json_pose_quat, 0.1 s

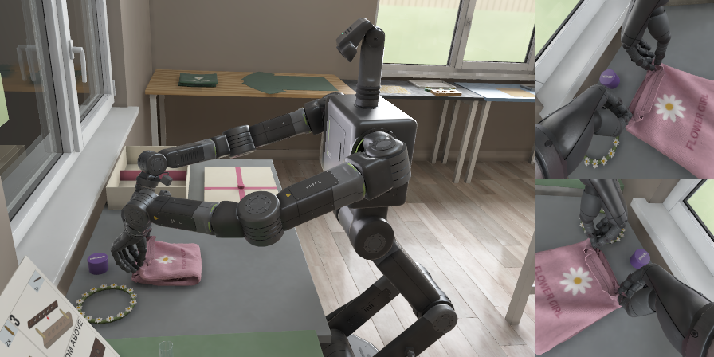R 624 -59 66, -26 0 -97, 80 56 -21, 0, tips 17 44 122, 23 58 125, 4 56 125, -13 51 122, -28 53 110. L 624 85 66, -26 0 -97, -80 56 22, 0, tips 14 -49 120, 22 -52 125, 3 -54 125, -13 -48 122, -28 -50 109. Base. Camera 475 1173 812, -16 -90 -41, -99 15 5
{"right": {"position": [0.624, -0.059, 0.066], "rotation": [0.114, -0.466, -0.875, 0.060], "gripper": 0.000, "thumb": [0.017, 0.044, 0.122], "index": [0.023, 0.058, 0.125], "middle": [0.004, 0.056, 0.125], "ring": [-0.013, 0.051, 0.122], "little": [-0.028, 0.053, 0.110]}, "left": {"position": [0.624, 0.085, 0.066], "rotation": [0.114, 0.464, -0.876, -0.062], "gripper": 0.000, "thumb": [0.014, -0.049, 0.120], "index": [0.022, -0.052, 0.125], "middle": [0.003, -0.054, 0.125], "ring": [-0.013, -0.048, 0.122], "little": [-0.028, -0.050, 0.109]}, "base": [0.000, 0.000, 0.000]}

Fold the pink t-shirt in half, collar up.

{"right": {"position": [0.624, -0.059, 0.067], "rotation": [0.113, -0.467, -0.875, 0.060], "thumb": [0.018, 0.065, 0.111], "index": [0.020, 0.042, 0.119], "middle": [0.004, 0.049, 0.121]}, "left": {"position": [0.623, 0.086, 0.068], "rotation": [0.115, 0.465, -0.876, -0.061], "thumb": [0.018, -0.066, 0.112], "index": [0.020, -0.037, 0.118], "middle": [0.004, -0.047, 0.122], "ring": [-0.012, -0.048, 0.122], "little": [-0.027, -0.051, 0.109]}}
